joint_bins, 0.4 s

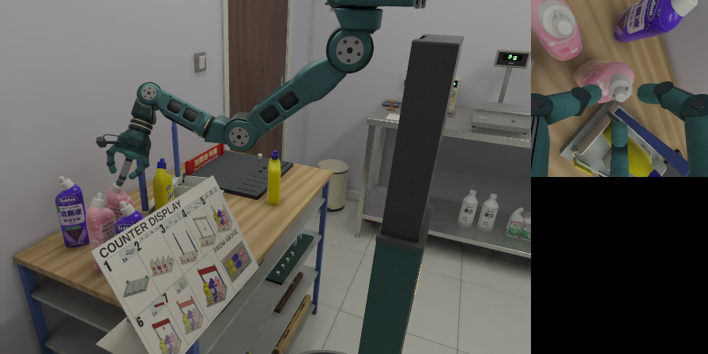R joints -17 43 72 32 -100 73, 639 220 251, 48 5 -88, 52 -82 24, 42, tips 0 -29 152, 25 15 153, -26 15 153. Torso joints 833. Base. Camera -182 970 718, 40 -82 -41, -89 -45 2

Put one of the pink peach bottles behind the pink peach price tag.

130 135 88 127 154 105 72 128 128 128 128 128 128 128 128 128 128 128 128 128
